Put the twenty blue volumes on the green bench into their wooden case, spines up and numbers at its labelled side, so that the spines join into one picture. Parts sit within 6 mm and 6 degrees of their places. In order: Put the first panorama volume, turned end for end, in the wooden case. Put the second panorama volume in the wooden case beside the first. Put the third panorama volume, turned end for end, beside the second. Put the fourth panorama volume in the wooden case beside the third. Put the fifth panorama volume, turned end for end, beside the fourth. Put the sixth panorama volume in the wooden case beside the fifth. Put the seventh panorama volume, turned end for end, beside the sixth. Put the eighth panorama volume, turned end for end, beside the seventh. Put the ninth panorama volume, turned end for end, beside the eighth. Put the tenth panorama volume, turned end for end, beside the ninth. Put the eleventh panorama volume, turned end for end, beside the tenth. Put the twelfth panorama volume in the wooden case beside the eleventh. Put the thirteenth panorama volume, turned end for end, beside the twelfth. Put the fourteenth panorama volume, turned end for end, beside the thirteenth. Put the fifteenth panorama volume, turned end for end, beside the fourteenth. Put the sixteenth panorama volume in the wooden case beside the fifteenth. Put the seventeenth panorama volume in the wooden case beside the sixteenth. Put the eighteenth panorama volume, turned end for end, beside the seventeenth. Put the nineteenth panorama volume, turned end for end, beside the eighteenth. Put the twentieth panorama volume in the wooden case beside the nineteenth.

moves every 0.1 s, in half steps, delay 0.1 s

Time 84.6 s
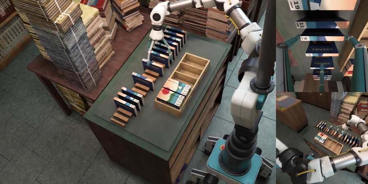C555 R480822536485596475549485414156t500412700i575545700m432539702e578733545

R501444496
R501414496500498500500i490489503
R504384491500492500500
R512370484500482500500
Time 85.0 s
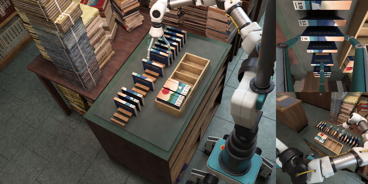C555 R480812536485596475549485414153t500413700i575546700m436537703e580729545

R526376469500460500500i491487503e504454491
R541398453500438500500e503462492
R554432438501414498500e498476493
R565460431501398498500e492486494
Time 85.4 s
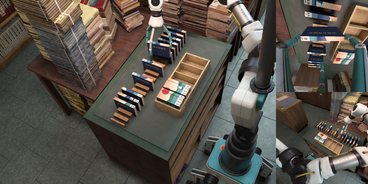C555 R485792530491595472570486430153t500413700i575546700m436537703e581721543

R572482432501388498500
R571490436498386499500
R572496439498384499500
R568498444500384497500e488498496
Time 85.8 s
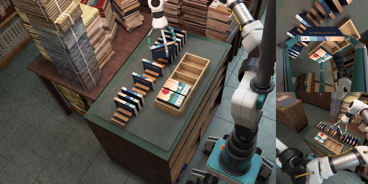C555 R499789518511596473598486490153t500413700i575545700m436537703e580720543

R563496450501384498500e489492494
R561496453501386498500e490486493
R555496457500386500500e490488493
R550496458498386499500e490488493
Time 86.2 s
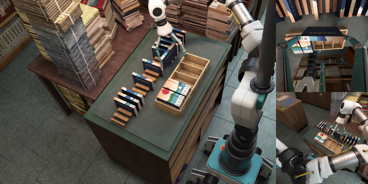C555 R511789511527596487581485557153t500413700i575545700m436537703e578718541

R544496458498386499500
R540496457501386498500
R535496457501386498500t499509502i492487503
R528496456500388500500e498490496
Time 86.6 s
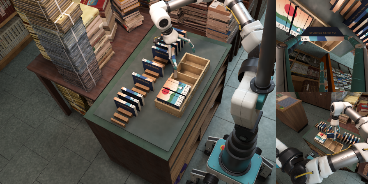C555 R519789505529595508524484596153t500413700i576545700m436537703e576716540

R523498457500396500500e501486496
R517500461500410500500
R513506470500432500500
R507512478498456499500
